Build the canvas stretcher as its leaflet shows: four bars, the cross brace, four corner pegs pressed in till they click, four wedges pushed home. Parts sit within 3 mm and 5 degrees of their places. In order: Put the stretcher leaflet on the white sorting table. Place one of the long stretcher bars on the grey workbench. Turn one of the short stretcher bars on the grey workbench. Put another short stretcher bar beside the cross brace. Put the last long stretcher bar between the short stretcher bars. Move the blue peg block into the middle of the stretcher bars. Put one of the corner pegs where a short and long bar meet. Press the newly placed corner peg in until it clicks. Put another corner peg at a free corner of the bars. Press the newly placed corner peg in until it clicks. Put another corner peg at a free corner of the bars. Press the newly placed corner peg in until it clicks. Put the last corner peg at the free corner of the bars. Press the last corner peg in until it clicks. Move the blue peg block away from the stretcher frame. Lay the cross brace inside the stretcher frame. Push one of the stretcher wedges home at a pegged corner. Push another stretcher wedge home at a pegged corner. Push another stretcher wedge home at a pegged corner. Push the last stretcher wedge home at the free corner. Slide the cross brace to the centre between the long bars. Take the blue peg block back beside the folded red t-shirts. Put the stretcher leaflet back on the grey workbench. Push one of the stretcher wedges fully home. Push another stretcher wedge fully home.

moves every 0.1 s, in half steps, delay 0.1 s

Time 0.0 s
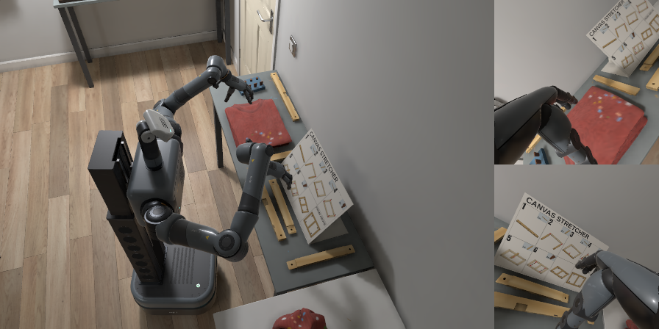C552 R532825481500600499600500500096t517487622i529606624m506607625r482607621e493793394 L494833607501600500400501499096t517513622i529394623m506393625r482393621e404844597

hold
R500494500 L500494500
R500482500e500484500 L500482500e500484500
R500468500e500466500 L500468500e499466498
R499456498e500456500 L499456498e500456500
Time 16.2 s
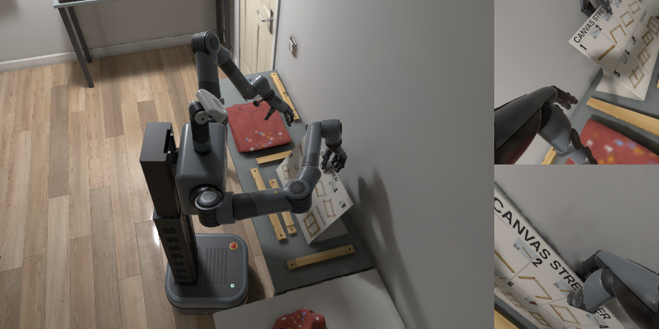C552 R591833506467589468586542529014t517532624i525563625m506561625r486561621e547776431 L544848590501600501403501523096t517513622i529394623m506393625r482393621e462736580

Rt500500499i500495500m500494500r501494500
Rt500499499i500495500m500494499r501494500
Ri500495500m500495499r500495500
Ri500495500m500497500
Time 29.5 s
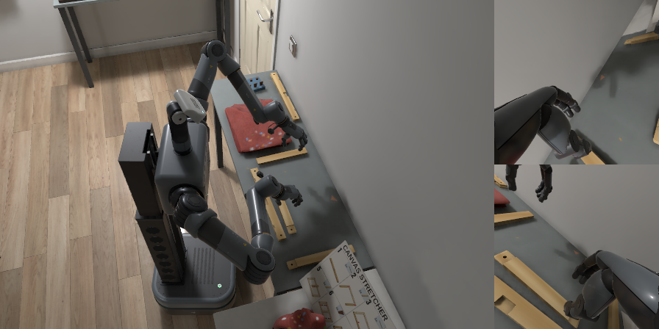C552 R547859479500600501593500536044t517516623i526577625m506577625r485577621e514799379 L559851551502600501402502522055t516489624i527418625m506417625r484417621e469755594

hold
L501498502
L500492509501498497500
L503488521503496497500
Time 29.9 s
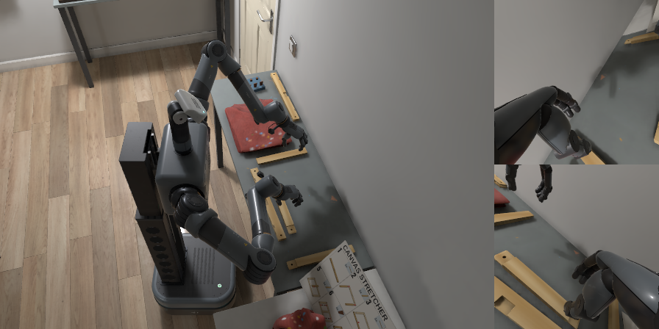C552 R548860479500600501593500536044t517516623i526577625m506577625r485577621e514799380 L560851552502600501402501521055t516489624i527418625m506417625r484417621e469755594

L506486532504494494500
L509482540504492494500
L508482542504492494500
L506482537504492494500
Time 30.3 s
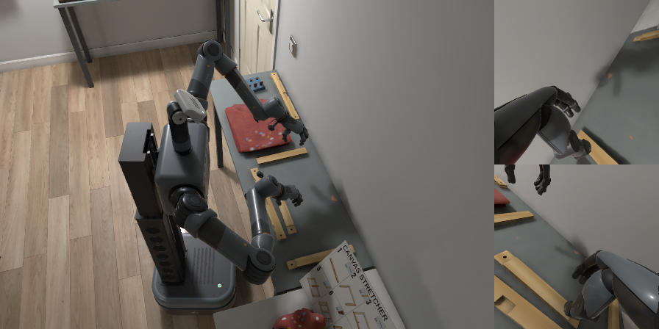C552 R547860479500600501593500537044t517516623i526577625m506577625r485577621e514799379 L561848558505600504402505517055t516489624i527418625m506417625r484417621e464758597

L504490527503494497500e470552527
L503498512e481562526
L504504494498502501500
L504508474496508502500
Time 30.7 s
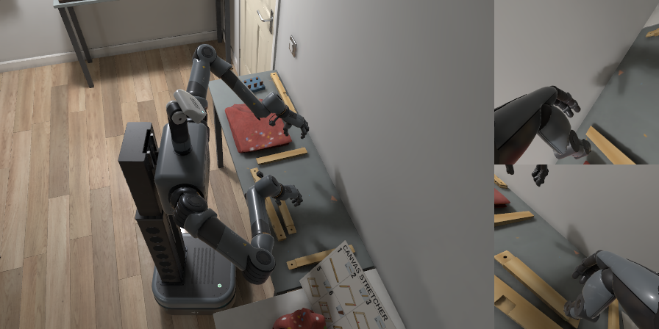C552 R547859479500600501593500537044t517516623i526577625m506577625r485577621e514799379 L562846565508600506401507513055t516489624i527418625m506417625r484417621e458769603

L504514461497512503500
L505512447498516505500e525566506
L503510439498518505500e529554502
L502508437498518505500e532546498
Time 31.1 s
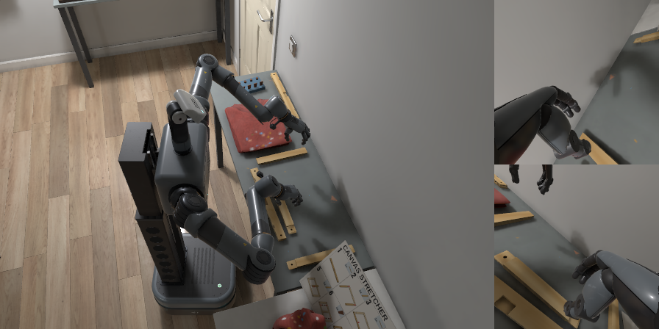C552 R547860479500600501593500536044t517516623i526577625m506577625r485577621e514799379 L563848557506600503402505521055t516489624i527418625m506417625r484417621e460784606

L503504444498518505500e531538497
L500502456499514503500e529526496
L500500471501510502500e516514497
L498500486
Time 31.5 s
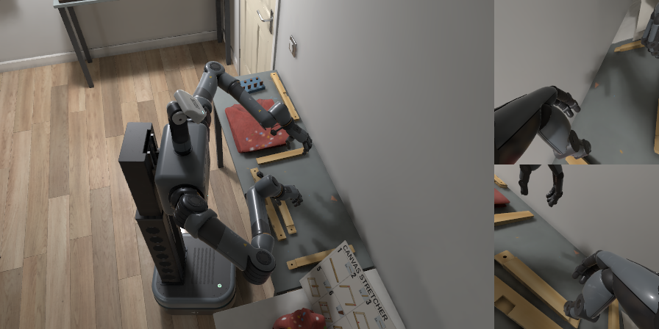C552 R547860479500600501593500536044t517516623i526577625m506577625r485577621e514799379 L564850544502600501406502533055t516489624i527418625m506417625r484417621e466793605

hold
hold
hold
hold
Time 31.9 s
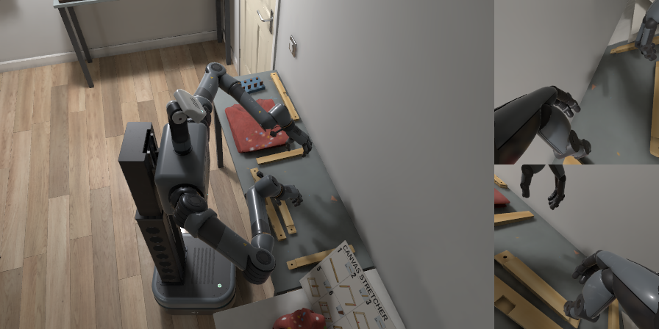C552 R547860479500600501593500536044t517516623i526577625m506577625r485577621e514799380 L563850543502600502406501535055t516489624i527418625m506417625r484417621e468794605

R485506516 L487500519500510500500
R467516535500502500500 L472502539500520500500
R452524553500504500500 L458502557498528501500
R442528561499504498500 L449502567499534503500
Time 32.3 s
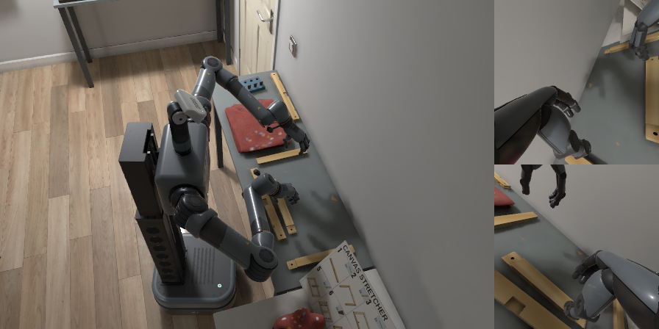C552 R543862484500600501594500535044t517516623i526577625m506577625r485577621e516801383 L559850548502600501411501545055t517489624i527418625m506417625r484417621e463786605

R444530561499504498500 L452500568499532503500
R449528556500504500500e520536568 L458498563498530501500e480416470
R453532550e514532564 L464498552500526500500e480460485
R455538547500502500500e507536558 L471496542500522500500e482484495
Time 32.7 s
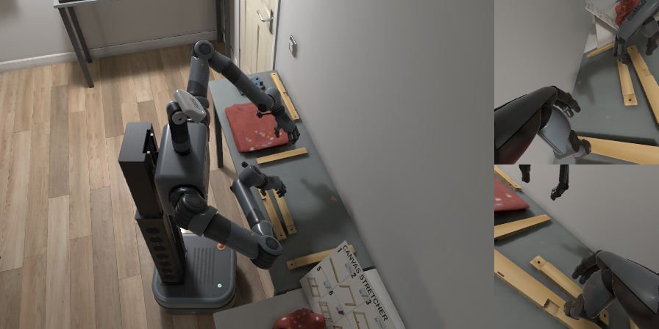C552 R531868497500600500594500533044t517516623i526577625m506577625r485577621e521811397 L549850563502600501424501565055t517489624i527418625m506417625r484417621e457761600

R469542534e499532542 L478498528499514503500
R488540512e495522518 L490500511499506503500
R498530501e495512504 L498500501
R501514497
